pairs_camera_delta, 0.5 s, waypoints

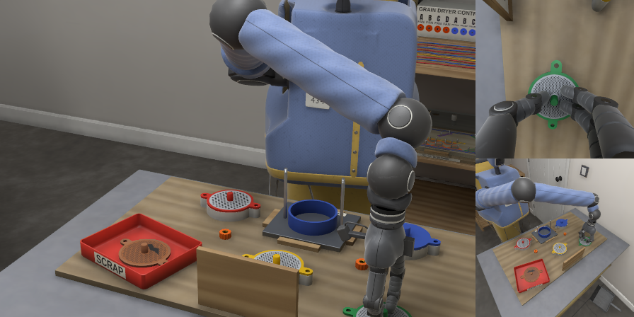R 259 271 1422, 1 91 41, 42 -37 83, 19, tips 0 -21 176, 15 20 178, -15 20 178. Base. Camera 874, -1 -91 -41

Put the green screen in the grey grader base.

position x=+0 y=+0 z=+0 rotation rx=+0.0 ry=+0.4 rz=+0.3 grip=-14 thumb thumb_x=+0 thumb_y=+7 thumb_z=+0 index index_x=+0 index_y=-7 index_z=+0 middle middle_x=+0 middle_y=-9 middle_z=+0 | base forward=+1 left=+0 turn_left=+0.0
